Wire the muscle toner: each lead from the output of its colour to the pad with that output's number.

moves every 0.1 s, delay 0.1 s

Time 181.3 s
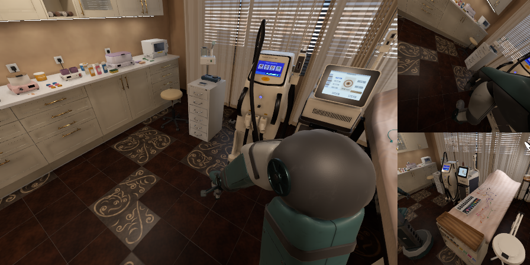C535 R520660366500600500484500599017t517525606i517569608m506544575e536538280 E489535

B573494417
B572494418
B571494420
B569494422
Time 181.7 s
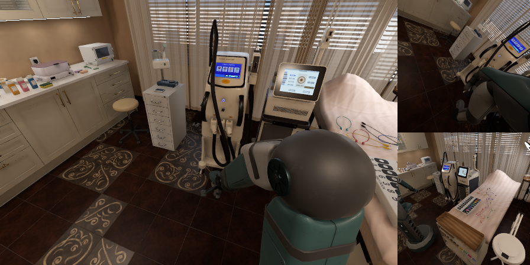C535 R519660366500600500484500599017t517525606i517569608m506544575e536538280 E489535

B567494424
B563495429
B560495433
B557496436
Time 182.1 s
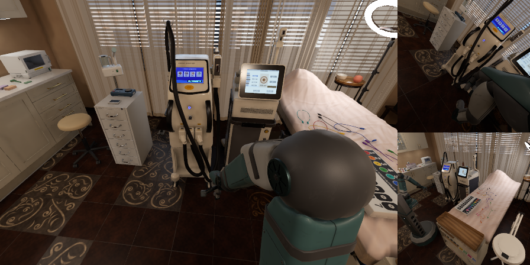C535 R519660366500600500484500599017t517525606i517569608m506544575e536538284 E489535

B554496441
B549496445
B544497451
B539497459
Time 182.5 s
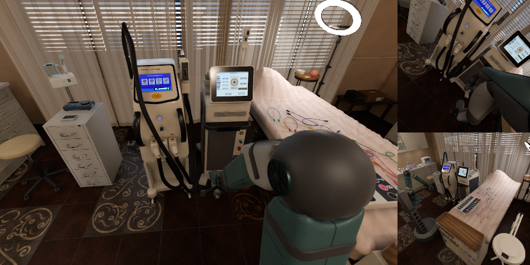C535 R519660366500600500484500599017t517525606i517569608m506544575e536538281 E489535

B535498465
R500500500 B529498472
B523499479
B517499485
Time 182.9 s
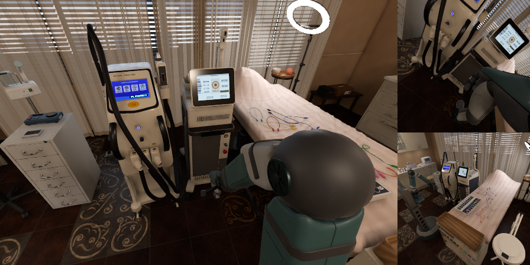C535 R519660366500600500484500599017t517525606i517569608m506544575e536538282 E489535

R499499498 B512499489
B507499494
B506499498
B516499499
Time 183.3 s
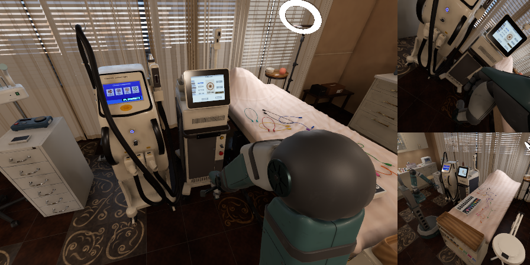C535 R519660366500600500484500599017t517525606i517569608m506544575e536538284 E489535

B530499499
R500502504 B537499505
B531500509
B515500510
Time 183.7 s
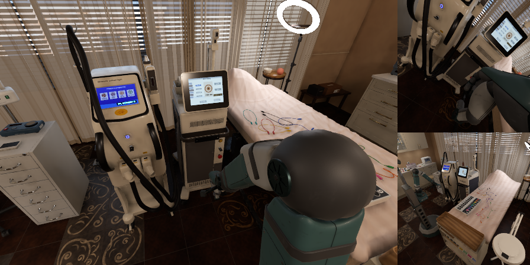C535 R519660366500600499484501599017t517525606i517569608m506544575e537538281 E489535

hold
hold
hold
hold
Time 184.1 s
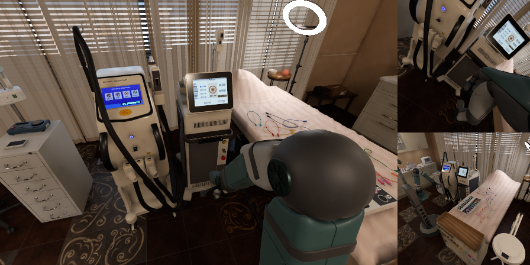C535 R519660366500600500484500599017t517525606i517569608m506544575e536538284 E489535

hold
hold
hold
hold
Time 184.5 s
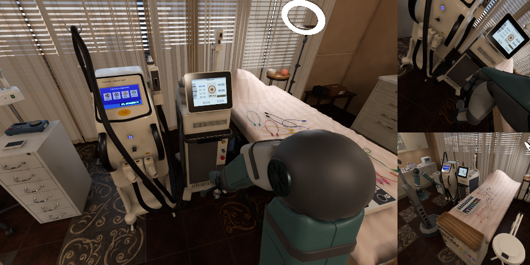C535 R519660366500600500484500599017t517525606i517569608m506544575e536538284 E489535

hold
B502500502
B510500508
B522500519
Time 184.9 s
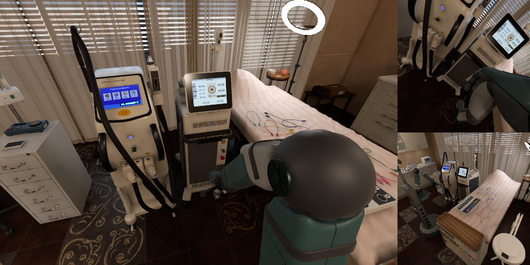C535 R519660366500600500484500599017t517525606i517569608m506544575e536538284 E489535

B535501533
R499501502 B546502545
B554503551
B560504554
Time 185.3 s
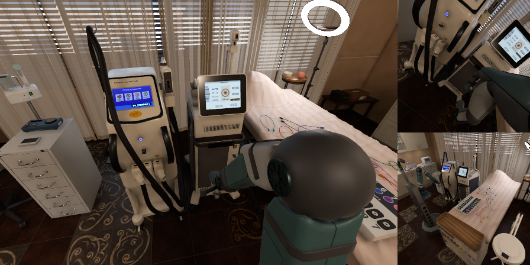C535 R519660366500600500484500599017t517525606i517569608m506544575e536538284 E489535

R499500500 B563504556
B564505555
B563505554
B560504549
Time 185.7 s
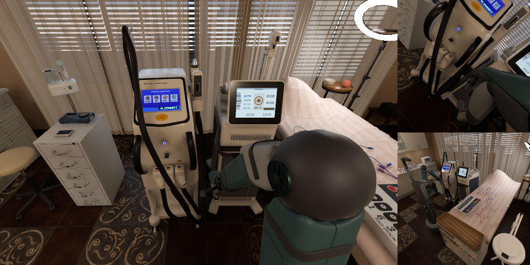C535 R519660366500600500484500599017t517525606i517569608m506544575e537538281 E489535

B553504541
B543503534
B532503524
R501499499 B521502514
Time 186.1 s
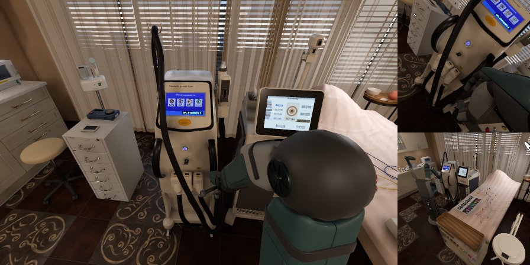C535 R519660366500600500484500599017t517525606i517569608m506544575e536538283 E489535

hold
B503502495
B504502490
B508502484
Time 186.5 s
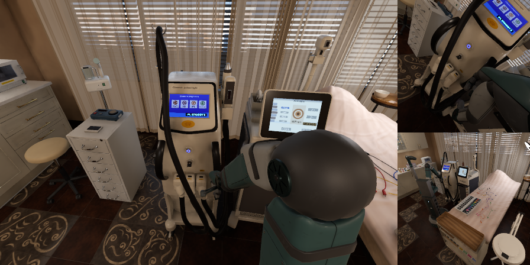C535 R519660366500600500484500599017t517525606i517569608m506544575e536538284 E489535

B512502475
R501501500 B516501467
R501500500 B519501459
B522501452
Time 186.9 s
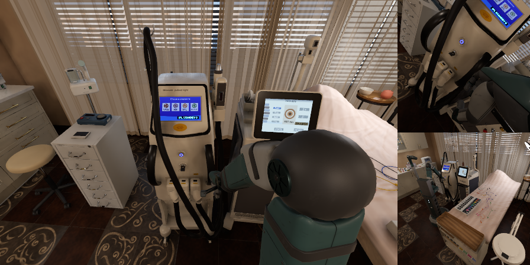C535 R519660366500600500484500599017t517525606i517569608m506544575e536538283 E489535

B526500444
R501500501 B529500434
B531499428
B533498423
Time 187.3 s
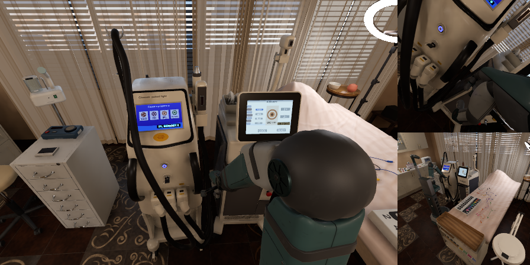C535 R519660366500600500484500599017t517525606i517569608m506544575e536538282 E489535

B535498419
B537497416
B540496412
B542496410
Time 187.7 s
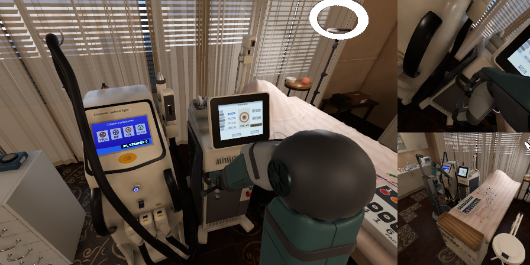C535 R520660366500600500484500599017t517525606i517569608m506544575e536538282 E489535

B543496411
R501500500 B543495410
B543495409
B544495410
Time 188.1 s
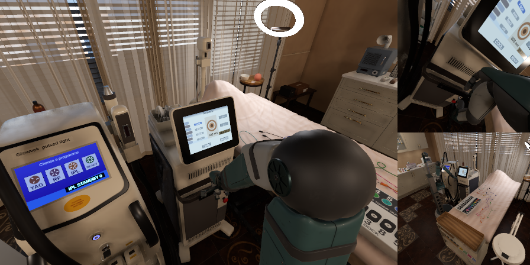C535 R520660366500600500484500599017t517525606i517569608m506544575e536538282 E489535

B544495412
B544495414
B543495417
B542495420
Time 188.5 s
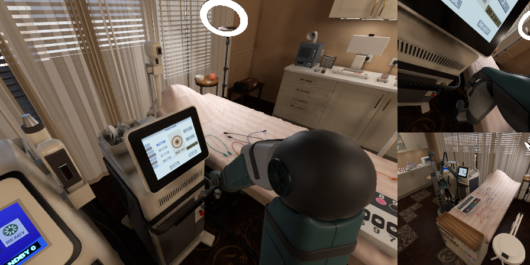C535 R520660366500600500484500599017t517525606i517569608m506544575e536538281 E489535

B540495423
B539495428
B537496432
R500500500 B535496437
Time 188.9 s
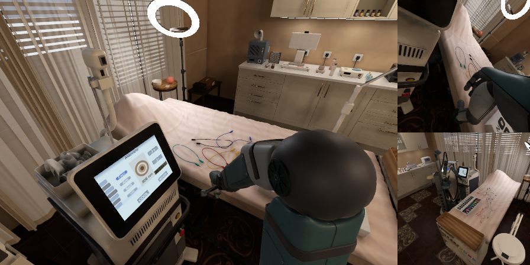C535 R520660366500600500484500599017t517525606i517569608m506544575e536538282 E489535

B532496441
B530497445
B527497451
B524497457
